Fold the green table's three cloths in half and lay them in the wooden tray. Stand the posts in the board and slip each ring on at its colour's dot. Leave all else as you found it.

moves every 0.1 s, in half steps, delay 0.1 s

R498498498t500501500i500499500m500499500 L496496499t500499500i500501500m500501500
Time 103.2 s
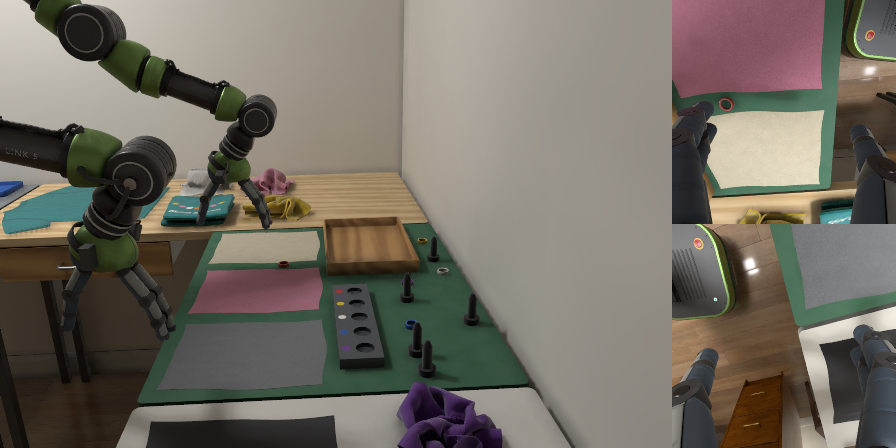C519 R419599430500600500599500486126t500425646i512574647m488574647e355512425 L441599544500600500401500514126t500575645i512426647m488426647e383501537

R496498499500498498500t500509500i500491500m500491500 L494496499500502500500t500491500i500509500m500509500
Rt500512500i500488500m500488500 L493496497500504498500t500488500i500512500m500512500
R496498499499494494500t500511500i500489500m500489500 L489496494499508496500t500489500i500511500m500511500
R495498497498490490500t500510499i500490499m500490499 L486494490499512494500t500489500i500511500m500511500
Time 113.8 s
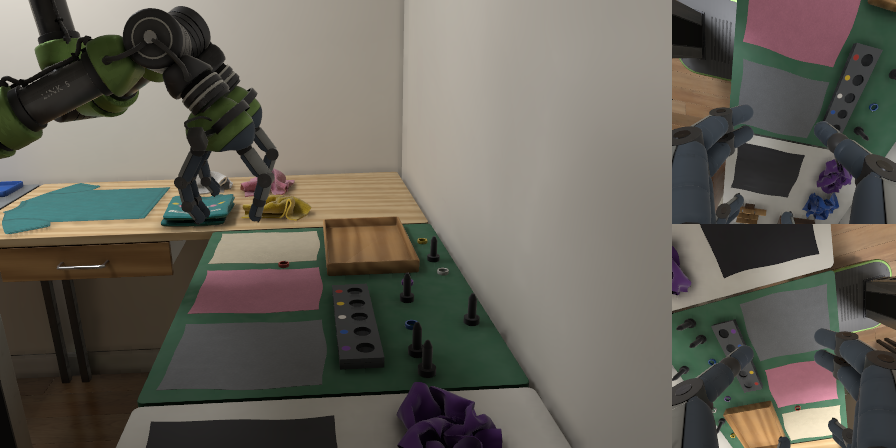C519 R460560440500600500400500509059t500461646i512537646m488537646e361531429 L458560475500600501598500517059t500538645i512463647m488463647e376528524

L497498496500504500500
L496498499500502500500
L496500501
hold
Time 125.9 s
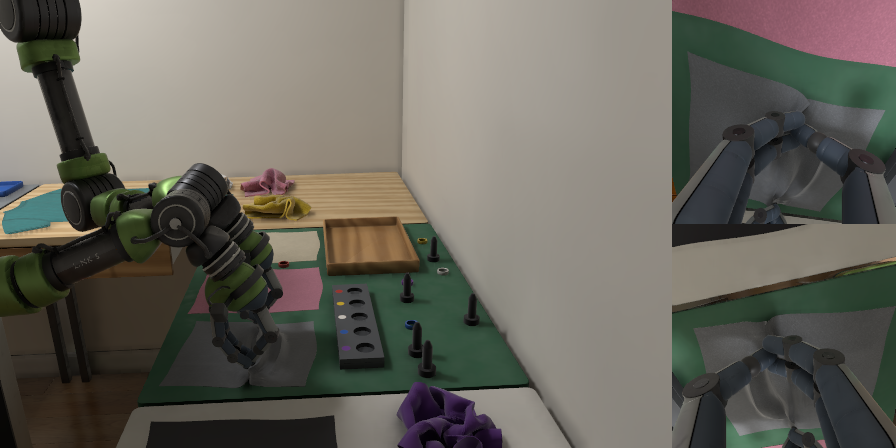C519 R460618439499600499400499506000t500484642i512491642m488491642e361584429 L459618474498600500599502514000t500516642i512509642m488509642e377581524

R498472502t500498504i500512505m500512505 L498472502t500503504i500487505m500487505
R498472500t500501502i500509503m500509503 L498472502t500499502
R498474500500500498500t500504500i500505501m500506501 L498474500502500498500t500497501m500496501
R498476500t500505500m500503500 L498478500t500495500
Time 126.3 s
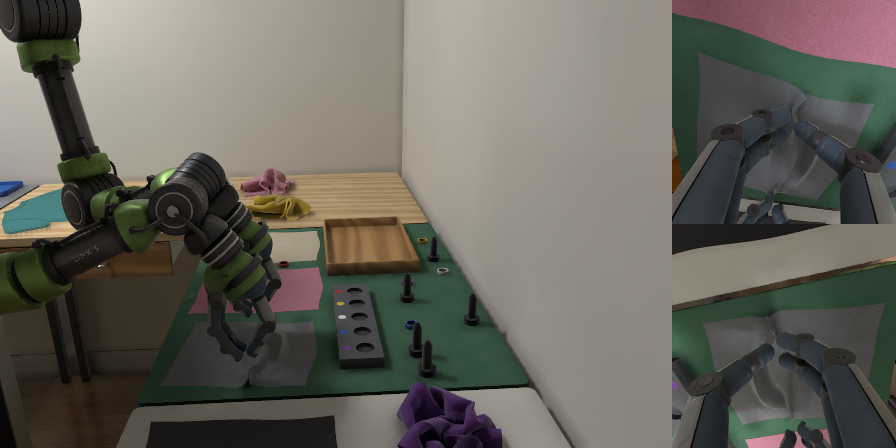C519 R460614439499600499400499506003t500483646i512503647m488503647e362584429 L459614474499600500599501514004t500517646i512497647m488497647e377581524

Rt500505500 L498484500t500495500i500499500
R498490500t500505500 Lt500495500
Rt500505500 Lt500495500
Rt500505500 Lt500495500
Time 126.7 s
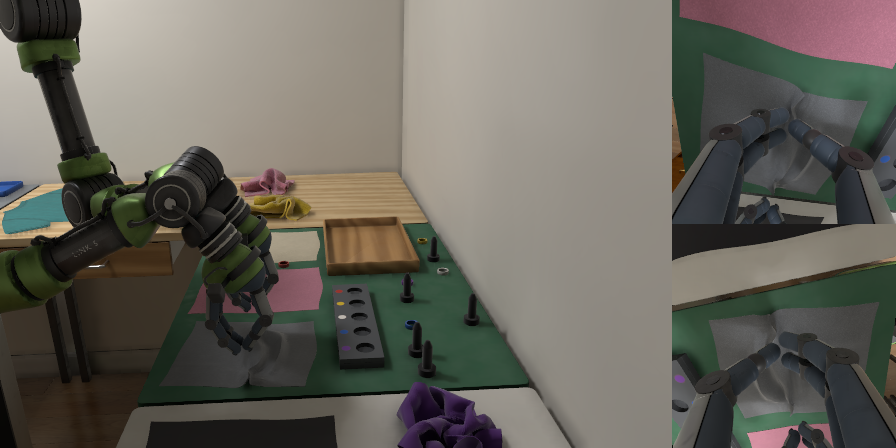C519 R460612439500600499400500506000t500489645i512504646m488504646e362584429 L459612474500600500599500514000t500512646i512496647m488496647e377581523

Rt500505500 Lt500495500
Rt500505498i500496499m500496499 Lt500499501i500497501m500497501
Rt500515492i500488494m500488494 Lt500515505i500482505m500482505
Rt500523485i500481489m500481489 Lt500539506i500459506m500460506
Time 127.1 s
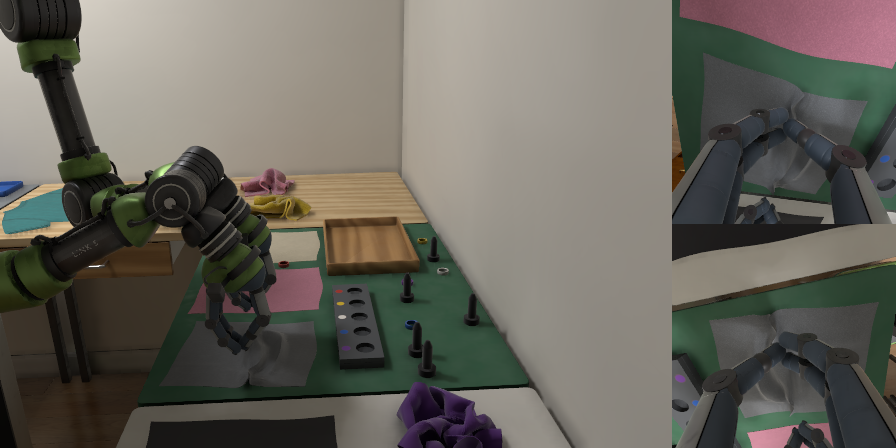C519 R460612439500600499400500506000t500494644i512502646m488502646e362584429 L459612474500600500599500514002t500511647i512492648m488492648e377581523

Rt500524485i500481489m500481489 Lt500557501i500446502m500441501
Rt500521486 Lt500546497i500450496m500453496
Rt500519487i500483490 Lt500531494m500468494
Ri500484490m500484490 Lt500516495i500481495m500483495
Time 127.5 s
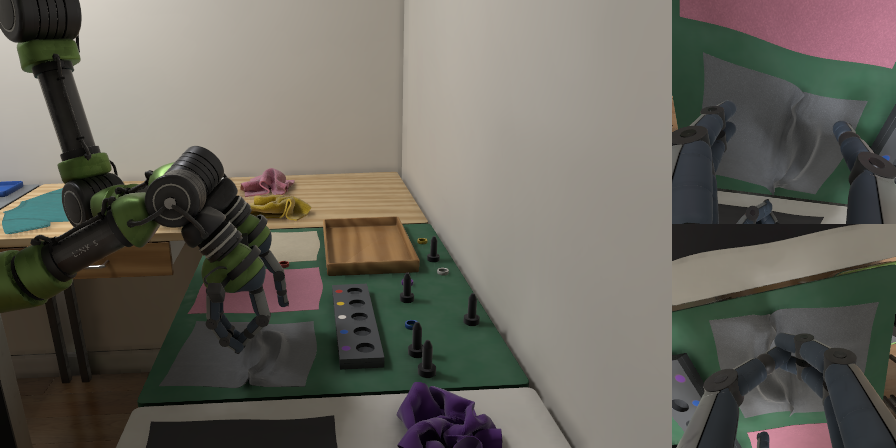C519 R460612439500600499400500506000t500498642i512500645m488500644e362584429 L459612474500600500599500514108t500564649i512439651m488439651e377581523

Rt500517488i500485491m500485491 Li500491497
hold
Rt500513490i500489493m500489493 Lt500493499i500506499m500506499
R498500500t500495499i500508500m500508500 Lt500488500i500511500m500511500
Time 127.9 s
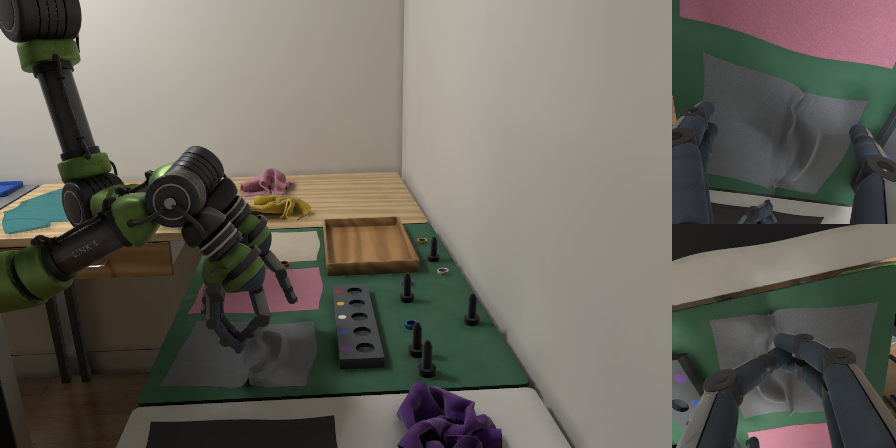C519 R460612439500600499400500506000t500499641i512499644m488499644e362584429 L459612474500600500599500514126t500575646i512427647m488427647e377581523

R498502502t500471504i500531504m500531504 L498502502t500489500i500511500m500510500
R496504503t500465505i500538504m500538504 L498504500t500489499i500511499m500510499
R496506503t500467504i500531503m500531503 L498506500t500489499i500510499m500510499
R496508501i500518500m500518500 L498508500t500489500i500511500m500510500
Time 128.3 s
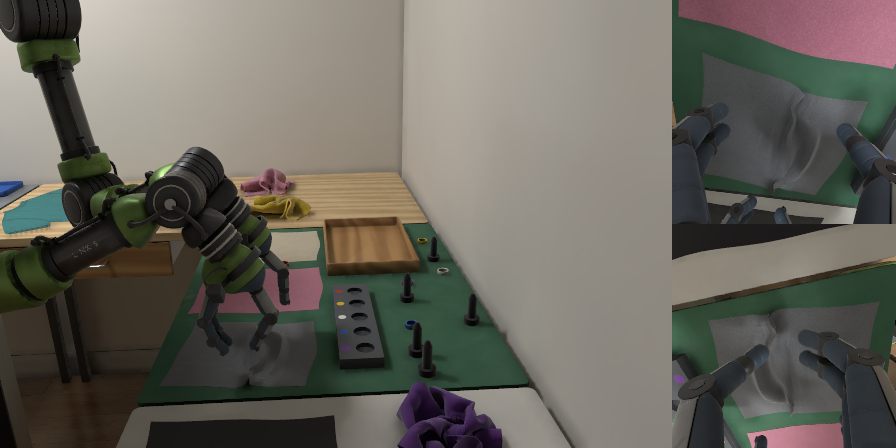C519 R460612440500600499400500506040t500471645i512528648m488528648e362584429 L459613474500600500599500514101t500560646i512442647m488441647e377581523

R496510501t500493500i500507499m500507499 L498510502t500488500i500512500m500511500
R496510501 L500510502t500487500i500513500m500512500
R496510503500500502500 L500510502t500488500i500512500m500511500
R496510503t500501500 L500510500t500495500i500505500m500505500
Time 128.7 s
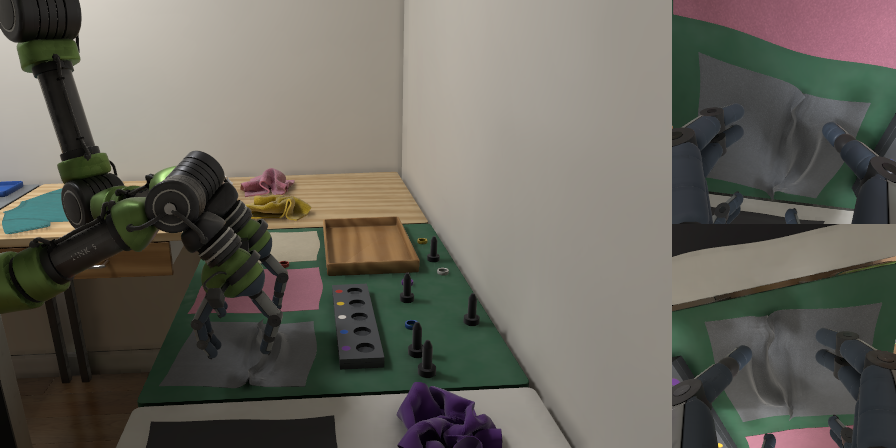C519 R460614439500600499400500506062t500460645i512539647m488539647e361584429 L459614474500600500599500514072t500545645i512456647m488455647e377581524

R496510503 L498510500500500502500t500496500i500505500m500505500
R496510503i500499500m500499500 L498510500i500501500m500501500
R496510501t500501500 L498510500t500491499i500507499m500506499
R496510501 L500510500t500499500i500501500m500501500
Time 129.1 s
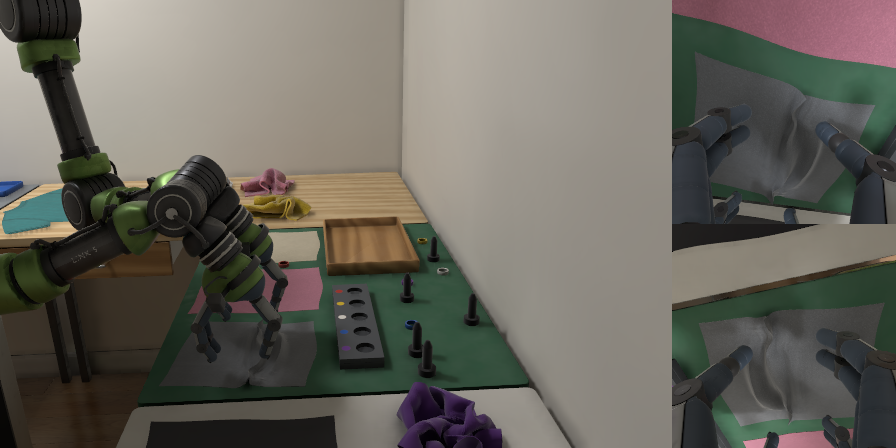C519 R459616440499600499400499506061t500460645i512539647m488539647e361584429 L459616474499600501599501514062t500539645i512461647m488459647e377581524

R496510501 L500510502m500502500
R496510503 L500510502
R496510503 L498510502m500501500
R496510503 L498510500498500500500
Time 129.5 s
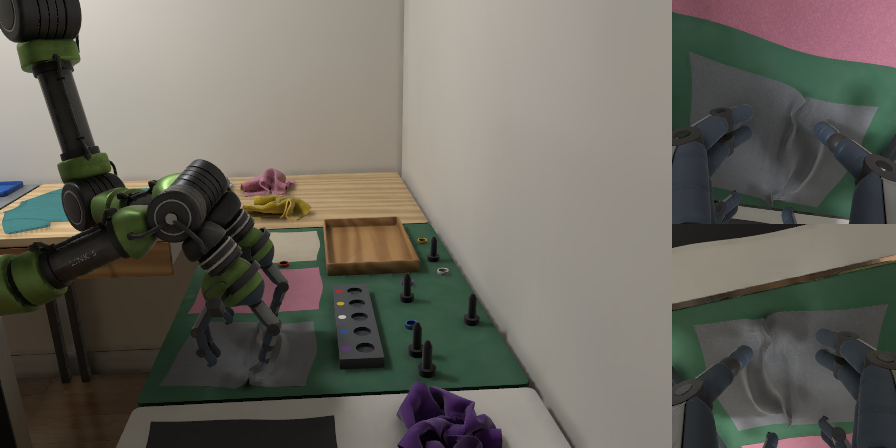C519 R459618440499600499400499506060t500461645i512538647m488538647e360584429 L459618474499600501599501514059t500538645i512462647m488462647e377581524

R496510503500500502500 L498510500
R496508503 L500510500
R496508503 L500508502
R496508501 L500508502
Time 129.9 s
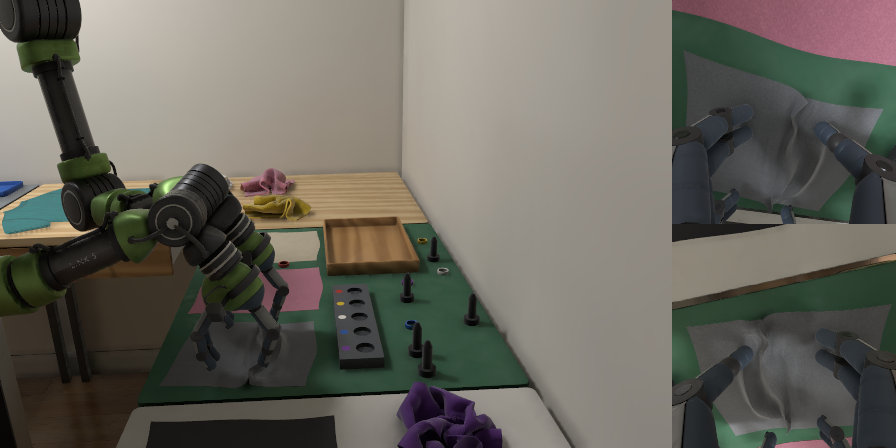C519 R459620440498600499400498506060t500461645i512538647m488538647e359584429 L459620473499600500599501514059t500539645i512462647m488462647e377581524

R496508501 L498506502
L498506500
hold
hold
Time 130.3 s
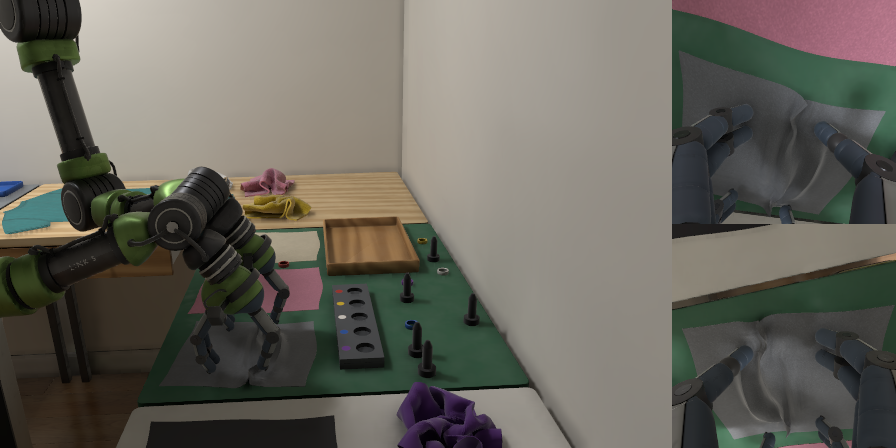C519 R458621440498600500400498506060t500461645i512538647m488538647e359584428 L459621474499600500599501514059t500539645i512462647m488462647e377581524

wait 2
R498502502 L498500500
R498504502 L498502500500500502500
R498508500 L498506500
R498510500 L498510502
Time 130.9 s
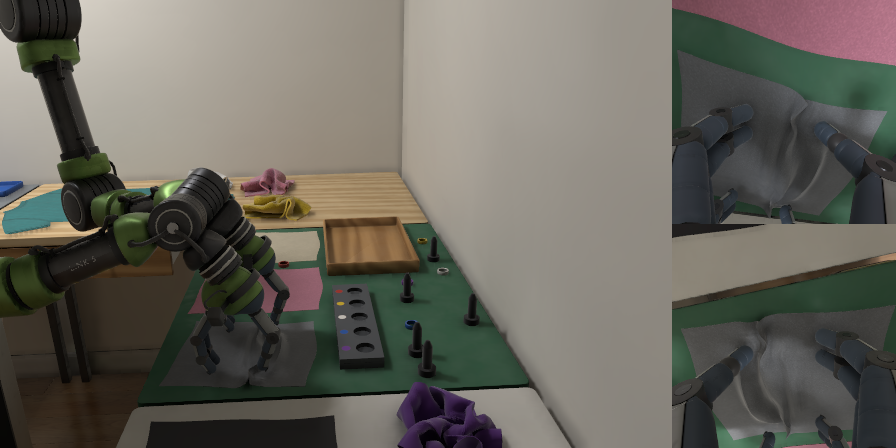C519 R458621440498600500400498506060t500461645i512538647m488538647e359584428 L459621473498600500599502514059t500539645i512462647m488462647e377581524

R498512500 L498512502
R498512500 L498512502
R498510500 L498510500
L498508500
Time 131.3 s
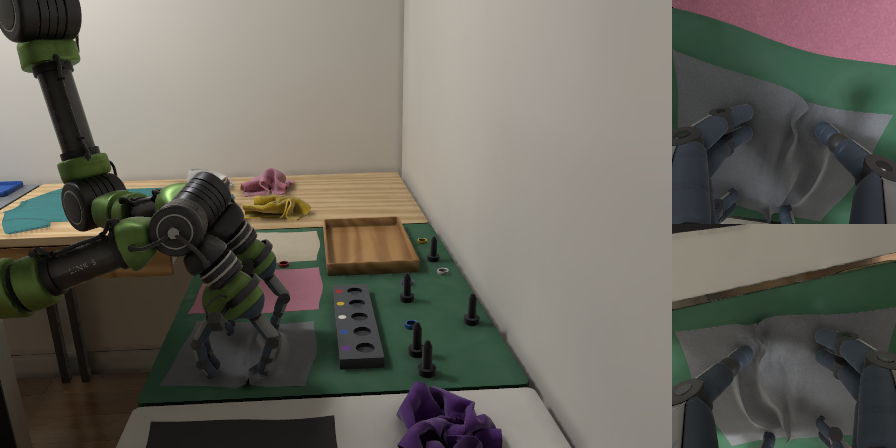C519 R458624440498600500400498506060t500461645i512538647m488538647e358584428 L459623474498600500599502514059t500539645i512462647m488462647e377581524

R498504500
R498504500500500502500
hold
hold
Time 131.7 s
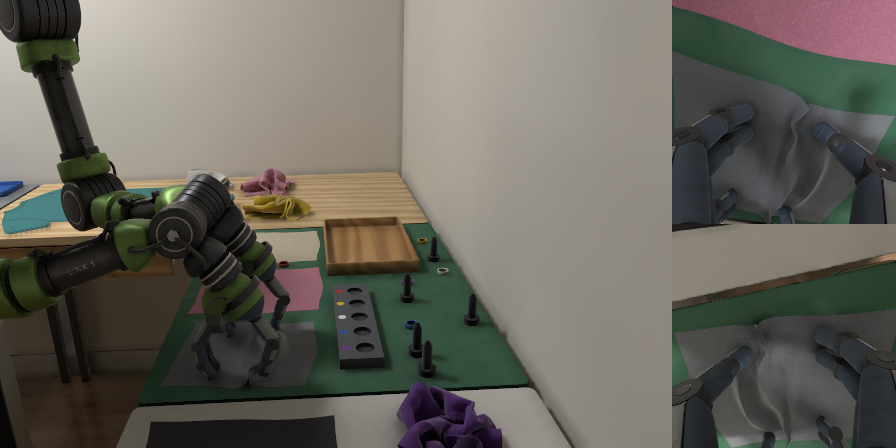C519 R458624440498600500400498506060t500461645i512538647m488538647e358584428 L459624474498600500599502514059t500539645i512462647m488462647e377581524

hold
Rt500508500i500491499m500492499 Lt500492500i500508500m500508500
Rt500512500i500488499m500488499 Lt500488500i500512500m500512500
Ri500488500m500488500 Li500512500m500512500
Rt500498500i500488500m500488500 Lt500502500i500512500m500512500
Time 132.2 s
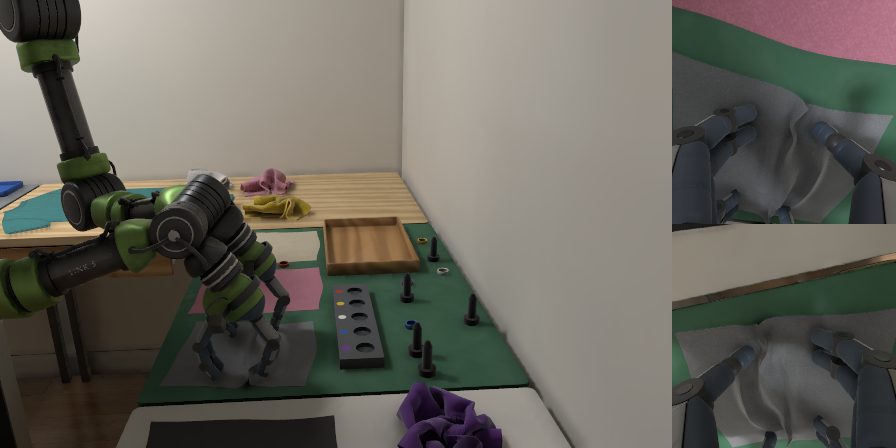C519 R459624440498600500400498506051t500464645i512532646m488532646e358584428 L460624473499600500599501514050t500535645i512468647m488467647e377581524

R494504501t500501500i500499500m500499500 L494504501t500497499i500502499m500502499
Rt500514497i500493498m500493498 Lt500485496i500509497m500509497
Rt500526493i500486495m500486495 Lt500492500i500505500m500505500
Rt500532489i500480493m500480493 Lt500490501i500503501m500503501
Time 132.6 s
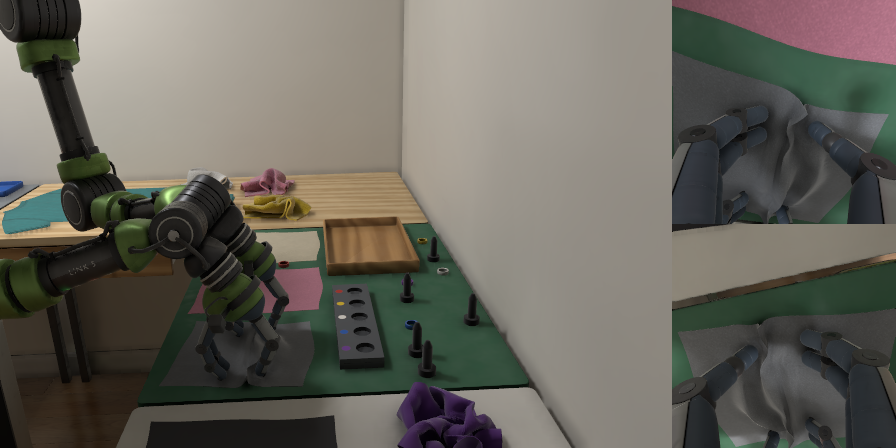C519 R459624440498600500400498506040t500467645i512524646m488524646e358584428 L459624473498600500599502514036t500530645i512477646m488477646e377581524

Rt500524490i500482494m500482494 Lt500499502i500501502m500501502
Rt500514494i500487496m500487496 Lt500497501
Rt500505500i500493499m500493499 Lt500495499i500504499m500504499
Rt500501503i500497501m500496501 Lt500485495i500512496m500512496
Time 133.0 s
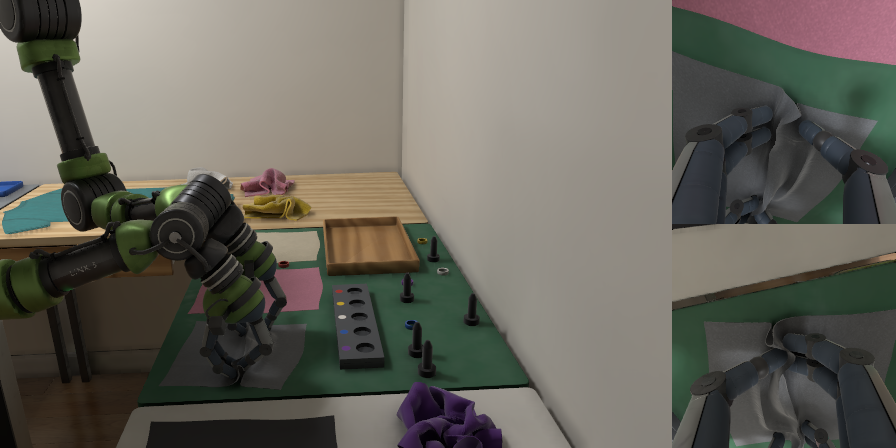C519 R458624440497600500400497506000t500495637i512507642m488508642e358584428 L460624474498600500599502514025t500523646i512481647m488481647e377581524

Rt500498503i500499501m500499501 Lt500478491i500517494m500517494
Rt500496503i500500501m500500501 Lt500484494i500512496m500512496
Rt500496503i500501501m500501501 Lt500509504i500491503m500492503
Rt500495503i500502502m500502502 Lt500513506i500487504m500488504
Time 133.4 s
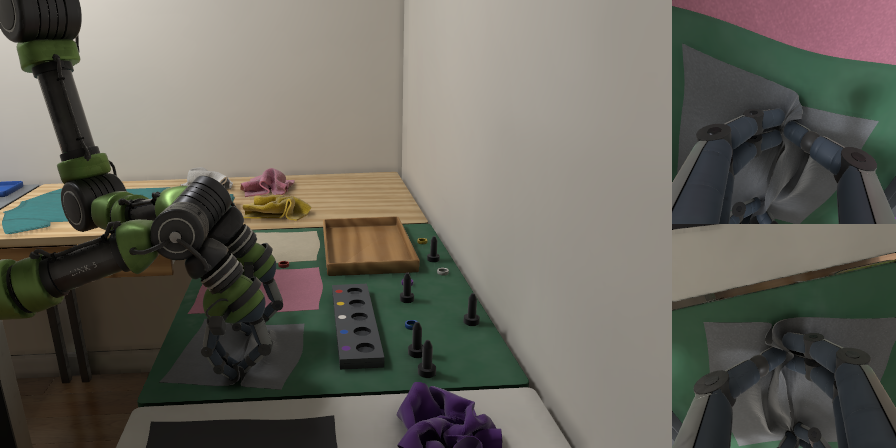C519 R458624440497600500400497506000t500493641i512507643m488507643e359584428 L459625473498600500599502514000t500508640i512493643m488492643e376581524

Rt500495503i500503502m500503502 Lt500513506i500487504m500488504
Lt500508503m500492502
Lt500507502m500495501
L500500500
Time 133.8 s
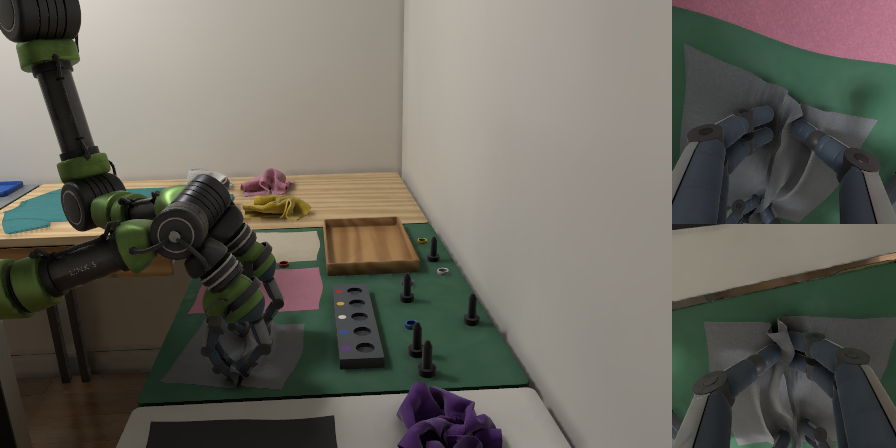C519 R458624440497600500400497506004t500489643i512509645m488509645e359584428 L459624473498600500599502514019t500517645i512481647m488482647e377581524

Lt500506501i500498500
Lt500506501
Li500501499m500501499
L498500502m500502499
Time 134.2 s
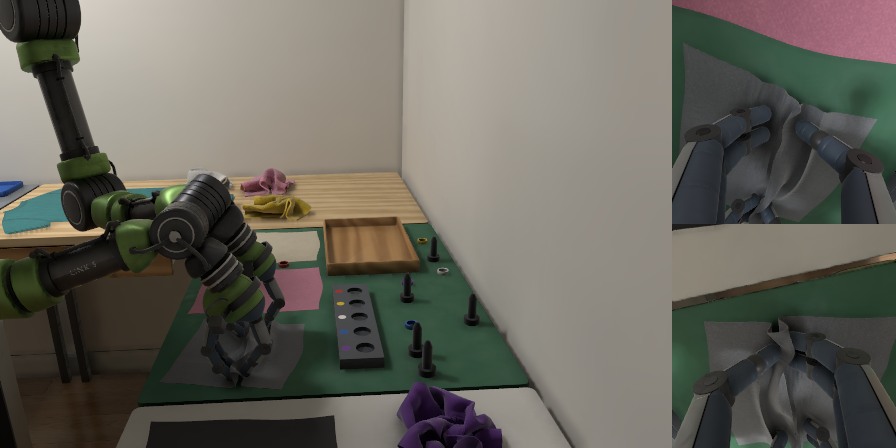C519 R458624440497600500400497506004t500489644i512510645m488510645e359584428 L459624473498600500599502514024t500521646i512480647m488480647e377581524

Li500502500
Rt500494502i500504501m500505501
Rt500485502i500514501m500514501 Lt500502501
R498500500500500502500t500479502i500521501m500521501
Rt500479502i500521501m500520501 Lt500501501
Rt500481501i500513500m500514500
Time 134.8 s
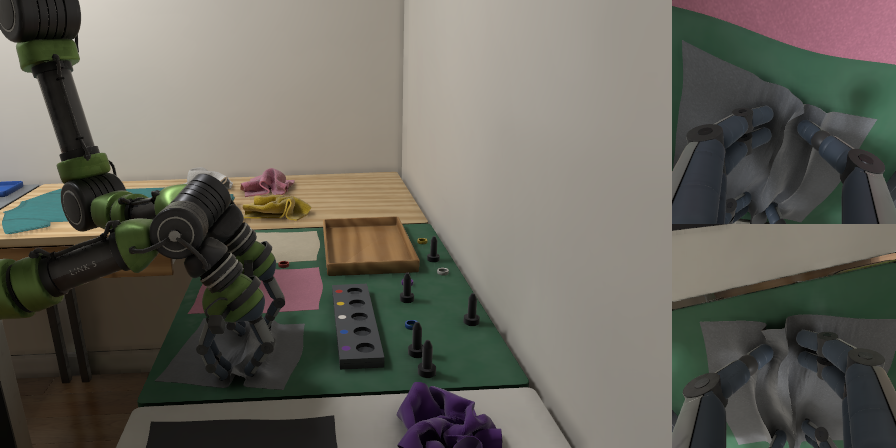C519 R458624440497600500400497506029t500478644i512524647m488524646e359584428 L459624473498600500599502514024t500522646i512481647m488481646e377581524

R502502502500500502500t500483501m500507500 Lt500499500
Rt500486500
R500504502499500504500t500489500m500503500
Lt500499500
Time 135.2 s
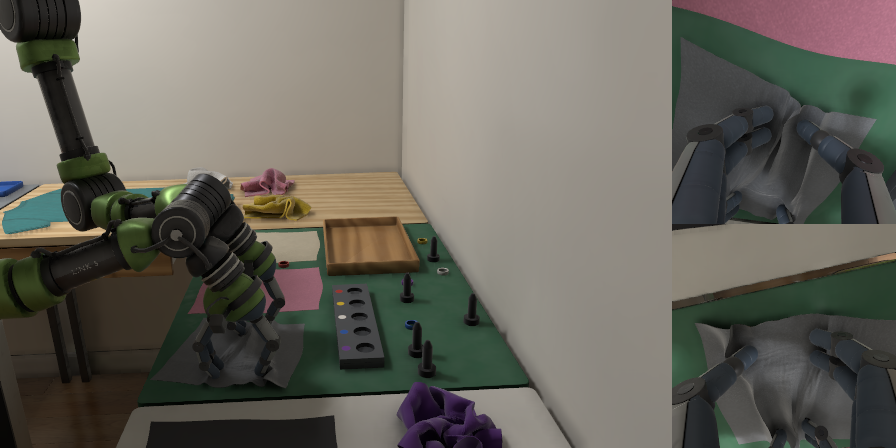C519 R458624440496600500400496506051t500464644i512533646m488533646e360584429 L459624473498600500599502514023t500521646i512481647m488481646e377581524

Rm500502500
R500504500500500502500t500502501i500497500m500497500
Rt500508500i500494499m500494499
R500504500501500504500t500512499i500491499m500491499 Lt500498499
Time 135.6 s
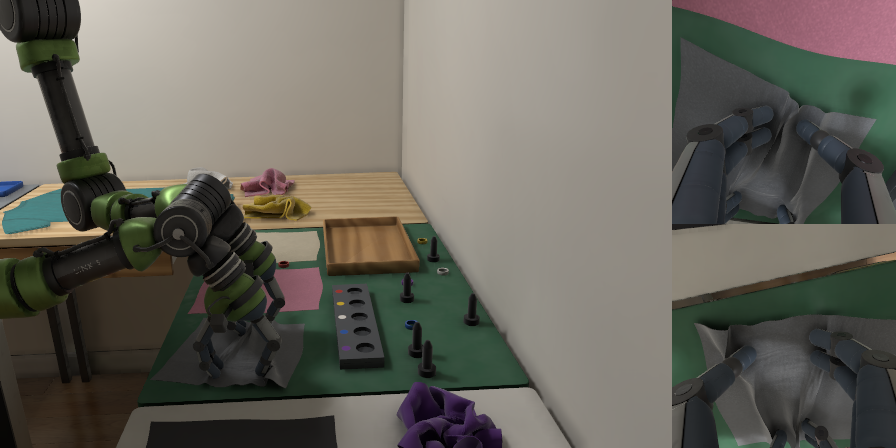C519 R459624440495600500400495506050t500465644i512532646m488532646e360584429 L459624473498600500599502514023t500521646i512481647m488481646e377581524

Rt500509499
Rt500506500i500496500
hold
Rt500494501i500509501m500508501
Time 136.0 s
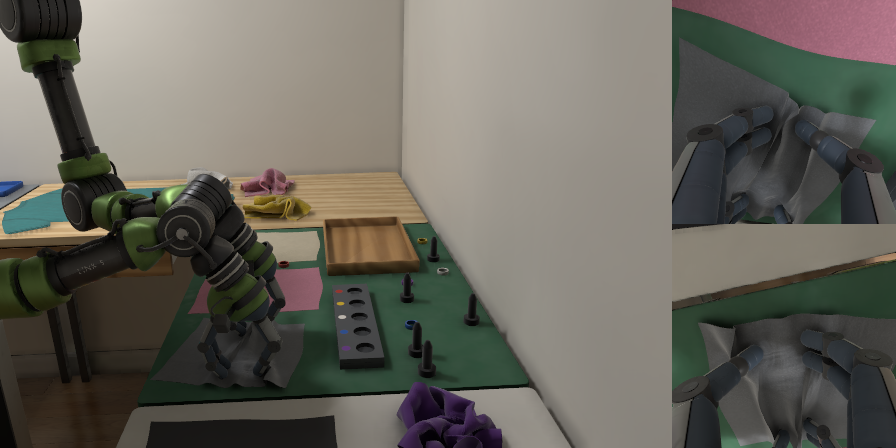C519 R459624440494600500400494506036t500471644i512524646m488524645e361584429 L459624474498600500599502514022t500520645i512481647m488481646e377581524

Rt500493501
Rt500493501
Rt500493501
Rt500493502
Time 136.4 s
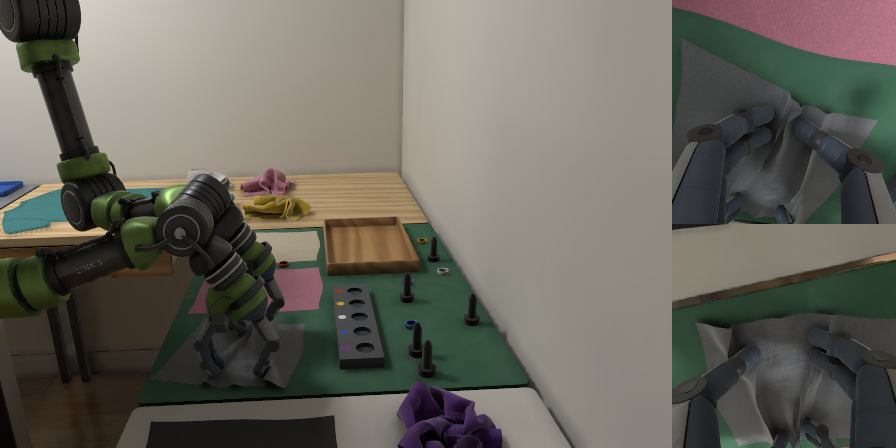C519 R458624440494600500400494506047t500468645i512532647m488532646e361584429 L459624474498600500599502514022t500520645i512481647m488481646e377581524

hold
Rt500493502
R498504500
R498502500t500492501
R498498500500500500500
R496494501500500498500t500492501
R494490503501500496500t500493501 Lt500501501
R490490503t500498500
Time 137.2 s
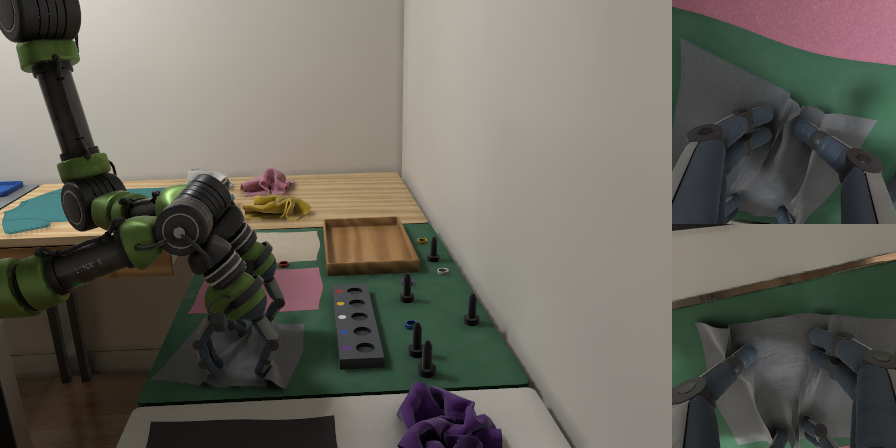C519 R458623440494600500400494506053t500463646i512533647m488532646e360584429 L459624474498600500599502514021t500519645i512481647m488481646e377581524

R486490504501500496500t500504499
R483494505t500505499
R483498505 Lt500501500
R483500505500498498500t500502500
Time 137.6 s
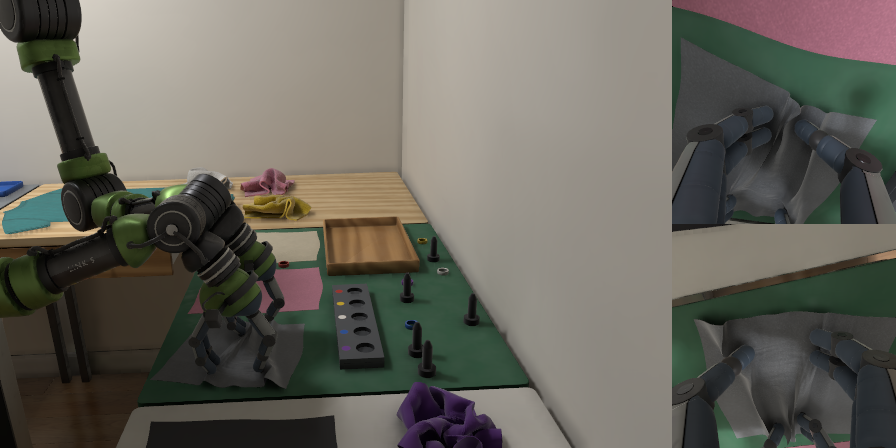C519 R457622441497600500400497506052t500463646i512533647m488532646e358584428 L459624473498600500599502514021t500519646i512481647m488481646e377581524

R484504504
R488508502t500501500
R492510501
R494510501
